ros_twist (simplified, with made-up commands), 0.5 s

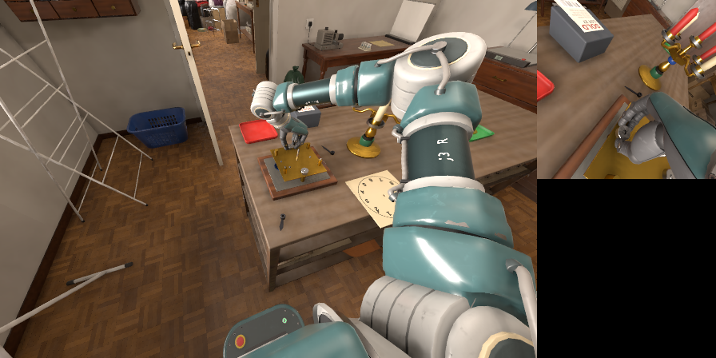R 580 -279 929, -1 0 -100, 12 -99 0, 17, tips 16 31 124, 24 63 125, 6 63 125, -10 41 57, -22 41 52. Base. Head -20 50. Camera 127 -29 1353, 60 -22 -77, -34 -94 0

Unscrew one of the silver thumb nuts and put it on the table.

twist: {linear: {x: 0.001, y: 0.000, z: 0.002}, angular: {x: 0.02, y: 0.00, z: 1.89}}
gripper: {position: 0.002}
thumb: {thumb_x: -0.002, thumb_y: 0.000, thumb_z: 0.000}
index: {index_x: 0.000, index_y: -0.002, index_z: -0.001}
middle: {middle_x: 0.000, middle_y: 0.000, middle_z: 0.000}
ring: {ring_x: -0.002, ring_y: 0.001, ring_z: -0.001}
little: {little_x: -0.001, little_y: 0.003, little_z: -0.003}
cmd_vel: {linear: {x: 0.000, y: 0.000}, angular: {z: -0.002}}
head: {pan: 0.00, tilt: 0.00}
